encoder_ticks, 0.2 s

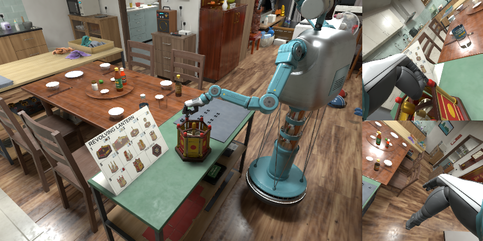R joints 121 21 -60 83 77 -115 57, 459 -111 691, 0 0 -100, 100 0 0, 96, tips 15 -12 123, 21 106 124, 4 106 125. L joints -17 39 39 94 12 -55 41, 317 710 205, 15 24 -96, -49 -83 -28, 0, tips 21 -44 80, 18 -46 124, 6 -43 74. Torso joints 404. Base. Camera -550 1433 927, 65 -51 -55, -62 -79 0
3422,2283,1368,2997,2923,739,2701,96,15,-12,123,21,106,124,4,106,125,1849,2497,2496,3123,2188,1422,2516,0,21,-44,80,18,-46,124,6,-43,74,404,0,0,2048

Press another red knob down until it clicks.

3425,2276,1366,2989,2921,740,2699,96,15,-12,123,21,106,124,4,106,125,1855,2498,2486,3104,2192,1422,2514,0,21,-44,80,17,-48,124,6,-43,74,403,0,0,2048
